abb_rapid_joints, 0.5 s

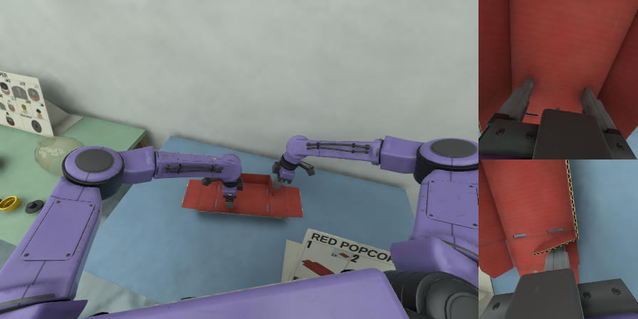R joints 97 51 56 98 -51 -67 -22, 465 -214 37, -15 26 -95, 95 -22 -21, 0. L joints 92 6 60 84 -65 -71 -7, 457 -26 15, 0 0 -100, -98 22 0, 80. Torso joints 827. Base. Head -8 52. Camera 123 -11 686, 61 -9 -79, -14 -99 0
T_ROB_R: MoveAbsJ [96.8,50.9,55.6,98.0,-51.3,-67.4,-22.0], vmax, fine, tool0;
T_ROB_R: g_MoveTo 0.0;
T_ROB_L: MoveAbsJ [91.8,6.0,59.7,84.4,-65.1,-70.7,-6.8], vmax, fine, tool0;
T_ROB_L: g_MoveTo 79.7;
Set_torso [826.8];
Set_base [0.0,0.0,0.0];
Set_head [-8.0,52.0];

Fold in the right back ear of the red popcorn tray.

T_ROB_R: MoveAbsJ [97.6,42.3,54.9,98.3,-62.1,-57.8,-13.9], vmax, fine, tool0;
T_ROB_R: g_MoveTo 0.4;
T_ROB_L: MoveAbsJ [91.2,5.8,59.4,84.0,-65.7,-70.1,-6.8], vmax, fine, tool0;
Set_head [-7.9,51.9];
